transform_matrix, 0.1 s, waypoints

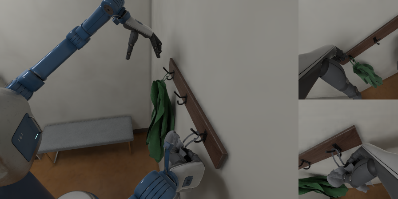R 878 -257 1597, 8 86 -51, 92 -25 -29, 20, tips 22 43 176, 29 82 178, 5 86 177, -18 89 171, -39 87 155. L 795 223 1792, 0 0 -100, -100 0 0, 136, tips 21 15 175, 30 -148 177, 6 -149 178, -18 -150 173, -40 -147 146. Camera 698 -612 2191, 12 76 -64, 99 -16 -1
right matrix: 0.377 0.923 0.075 0.878 0.446 -0.252 0.859 -0.257 0.812 -0.290 -0.507 1.597; gripper: 0.020; thumb: 0.022 0.043 0.176; index: 0.029 0.082 0.178; middle: 0.005 0.086 0.177; ring: -0.018 0.089 0.171; little: -0.039 0.087 0.155
left matrix: 0.001 -1.000 -0.002 0.795 -1.000 -0.001 0.002 0.223 -0.002 0.002 -1.000 1.792; gripper: 0.136; thumb: 0.021 0.015 0.175; index: 0.030 -0.148 0.177; middle: 0.006 -0.149 0.178; ring: -0.018 -0.150 0.173; little: -0.040 -0.147 0.146

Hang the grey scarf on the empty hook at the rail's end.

right matrix: 0.378 0.922 0.077 0.880 0.444 -0.254 0.859 -0.256 0.812 -0.290 -0.506 1.592; gripper: 0.006; thumb: 0.020 0.070 0.167; index: 0.029 0.067 0.172; middle: 0.006 0.078 0.175; ring: -0.018 0.089 0.172; little: -0.038 0.086 0.155
left matrix: 0.001 -1.000 -0.001 0.797 -1.000 -0.001 0.001 0.224 -0.001 0.001 -1.000 1.791
